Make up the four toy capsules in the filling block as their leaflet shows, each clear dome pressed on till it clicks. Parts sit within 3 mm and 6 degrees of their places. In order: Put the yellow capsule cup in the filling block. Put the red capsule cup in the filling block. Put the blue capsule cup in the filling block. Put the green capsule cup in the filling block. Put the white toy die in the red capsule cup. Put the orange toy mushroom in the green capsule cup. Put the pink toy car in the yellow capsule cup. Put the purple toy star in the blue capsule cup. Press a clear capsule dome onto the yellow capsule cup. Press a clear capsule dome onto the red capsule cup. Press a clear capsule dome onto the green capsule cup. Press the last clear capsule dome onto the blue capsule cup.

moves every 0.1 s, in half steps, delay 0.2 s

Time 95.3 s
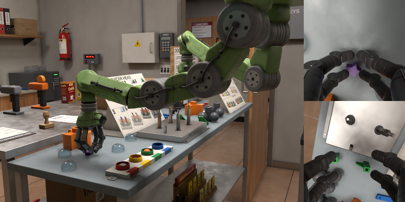C509 R540548649500600500401500514054t518465647i518535647m482535646r482465646e580511588 L439588538500600500432500426000t519509644i518494643m482484646r482516646e505531496

Lt500504502i500495502m500506498r500494498
Li500494502m500505498r500495498
Li500495502
Lt500498499i500502499m500510496r500490496
Lt500494497i500509496m500516494r500484494
hold
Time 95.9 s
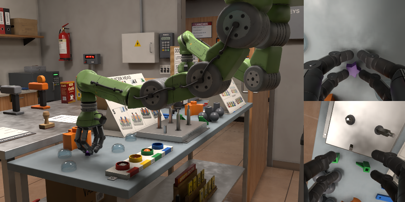C509 R540548649500600500401500514054t518465647i518535647m482535646r482465646e580511588 L439588538500600500432500426005t519511645i518490644m482484646r482516646e505531496

Li500506498
Lt500500501i500500501m500512496r500489496
Lt500504502i500494503m500505498r500495498
hold
Lt500501500i500498500m500508497r500493497
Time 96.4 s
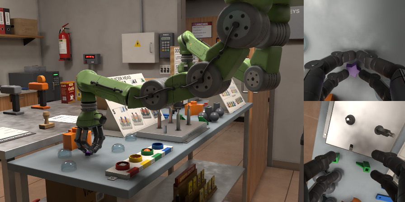C509 R540548649500600500401500514054t518465647i518535647m482535646r482465646e580511588 L439588538500600500432500426000t519509644i518495643m482484646r482515647e505531496

Lt500496498i500506497m500513495r500487495
Lt500494497i500509496m500516494r500484494
Lt500495498i500507497
Lt500497499
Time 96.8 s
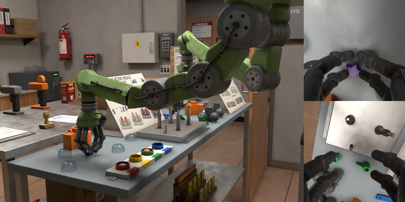C509 R540548649500600500401500514054t518465647i518535647m482535646r482465646e580511588 L439588538500600500432500426000t519509644i518494643m482484646r482515646e505531496

Lt500503502i500495502m500506498r500494498
Lt500504502i500494503r500495499
Li500495502m500505498r500495498
Lt500499499i500502499m500510496r500490496
Lt500494497i500509496m500516494r500484494
hold
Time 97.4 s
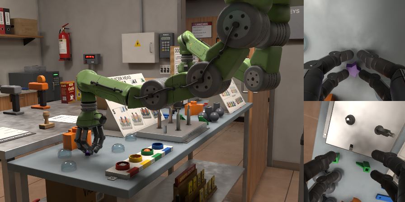C509 R540548649500600500401500514054t518465647i518535647m482535646r482465646e580511588 L439588538500600500432500426005t519511645i518490645m482484646r482515647e505531496

hold
L501482497t500500501i500501500m500512496r500489496
L502460496t500504502i500494502m500505498r500495498
L506432498
